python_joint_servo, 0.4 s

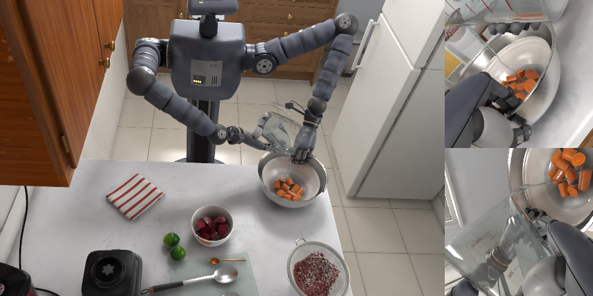R joints 110 1 -124 94 -124 -28 7, 384 256 242, -58 77 25, 38 53 -76, 96, tips 14 -8 123, 20 122 112, 3 113 122, -13 111 118, -28 111 98. L joints 4 123 -43 134 129 8 -32, 382 361 85, 17 -7 -98, -91 37 -18, 11, tips 15 -34 124, 21 -59 126, 4 -60 125, -13 -59 122, -27 -57 109. Torso joints 733. Camera 1410 -29 1235, -68 7 -73, 2 100 8
right.servo_j([1.928, 0.011, -2.171, 1.637, -2.163, -0.497, 0.126])
right.gripper.move(0.096)
right.move_thumb(0.014, -0.008, 0.123)
right.move_index(0.020, 0.122, 0.112)
right.move_middle(0.003, 0.113, 0.122)
right.move_ring(-0.013, 0.111, 0.118)
right.move_little(-0.028, 0.111, 0.098)
left.servo_j([0.061, 2.149, -0.758, 2.346, 2.249, 0.148, -0.558])
left.gripper.move(0.011)
left.move_thumb(0.015, -0.034, 0.124)
left.move_index(0.021, -0.059, 0.126)
left.move_middle(0.004, -0.060, 0.125)
left.move_ring(-0.013, -0.059, 0.122)
left.move_little(-0.027, -0.057, 0.109)
torso.move(0.733)

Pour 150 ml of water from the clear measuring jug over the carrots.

right.servo_j([1.900, 0.029, -2.146, 1.648, -2.167, -0.467, 0.056])
right.gripper.move(0.095)
right.move_thumb(0.016, 0.015, 0.126)
right.move_index(0.021, 0.113, 0.116)
right.move_middle(0.004, 0.098, 0.125)
left.servo_j([0.054, 2.154, -0.750, 2.346, 2.255, 0.145, -0.556])
left.gripper.move(0.000)
left.move_thumb(0.016, -0.045, 0.121)
left.move_index(0.020, -0.052, 0.123)
left.move_middle(0.004, -0.057, 0.124)
left.move_ring(-0.012, -0.058, 0.122)
left.move_little(-0.027, -0.056, 0.109)
